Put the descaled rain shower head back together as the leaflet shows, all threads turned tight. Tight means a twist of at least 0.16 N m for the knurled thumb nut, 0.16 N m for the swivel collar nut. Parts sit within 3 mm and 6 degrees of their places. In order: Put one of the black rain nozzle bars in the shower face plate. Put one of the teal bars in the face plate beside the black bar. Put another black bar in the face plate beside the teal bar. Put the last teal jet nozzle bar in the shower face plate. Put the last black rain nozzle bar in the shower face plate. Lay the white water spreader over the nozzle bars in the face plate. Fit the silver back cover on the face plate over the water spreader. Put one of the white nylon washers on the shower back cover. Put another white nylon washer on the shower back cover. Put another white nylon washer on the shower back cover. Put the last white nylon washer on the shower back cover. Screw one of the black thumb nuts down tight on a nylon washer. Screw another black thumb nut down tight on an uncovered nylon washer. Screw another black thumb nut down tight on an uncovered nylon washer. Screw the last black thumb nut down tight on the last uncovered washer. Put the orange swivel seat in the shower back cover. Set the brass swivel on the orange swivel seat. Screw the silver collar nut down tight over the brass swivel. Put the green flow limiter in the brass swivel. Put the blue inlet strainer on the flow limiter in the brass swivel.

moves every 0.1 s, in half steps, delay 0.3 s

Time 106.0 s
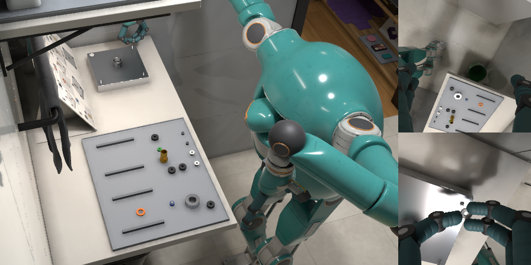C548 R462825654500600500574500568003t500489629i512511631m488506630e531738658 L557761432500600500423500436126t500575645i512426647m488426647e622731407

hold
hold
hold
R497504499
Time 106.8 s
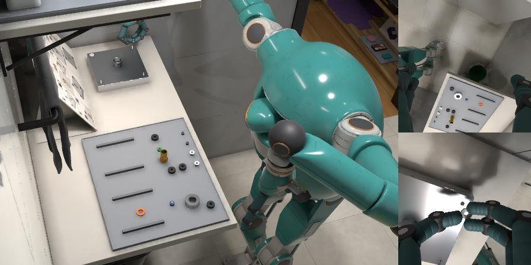C548 R462826654500600500573500568003t500489629i512511631m488506630e531738658 L557761432500600500423500436126t500575645i512426647m488426647e622731407

R497510497
R497510497
R497510499
R497510499
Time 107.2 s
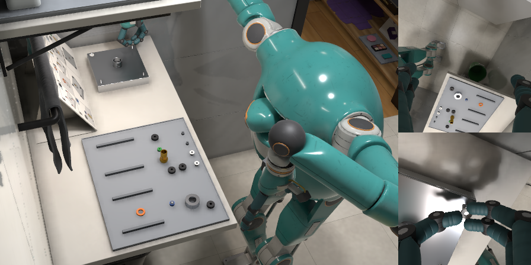C548 R461828654500600500574500568003t500489629i512511631m488506630e530739658 L557761432500600500423500436126t500575645i512426647m488426647e622731407

R500510500
R500510500
R500512500
R500512500
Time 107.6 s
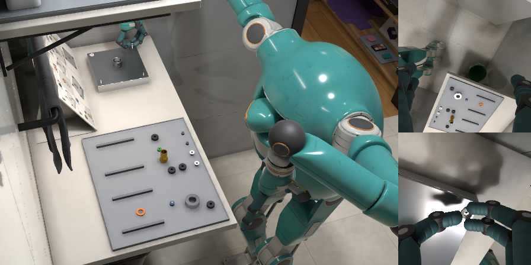C548 R461830653500600500573500568003t500489629i512511631m488506630e529740658 L557761432500600500423500436126t500575645i512426647m488426647e622731407

R500510500
hold
hold
R500500500
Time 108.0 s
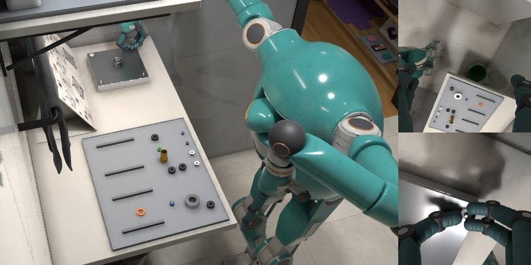C548 R461833653500600500573500568003t500489629i512511631m488506630e528741657 L557761432500600500423500436126t500575645i512426647m488426647e622731407

hold
hold
Rt500500499i500499499m500503500
Rt500496500i500503500m500507501
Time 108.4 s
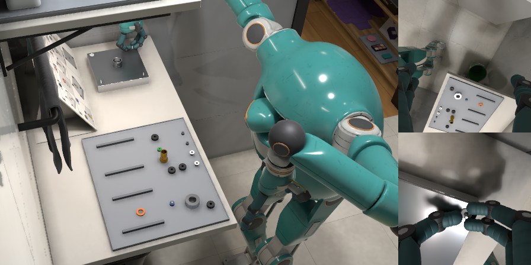C548 R461833653500600500574500568003t500489629i512511631m488506630e528741657 L557761432500600500423500436126t500575645i512426647m488426647e622731407

Rt500494501i500506500m500510501
R500496500i500506500m500509501
R500484500
R502470495m500502500
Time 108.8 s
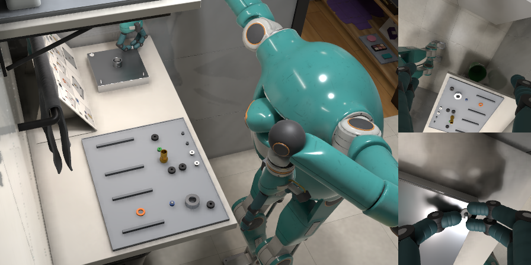C548 R461833653500600500574500568007t500486629i512512631m488510630e528741657 L557761432500600500423500436126t500575645i512426647m488426647e622731407

R514466469500498500500t500499500
R530468437
R541476411500496500500
R547486399500496500500
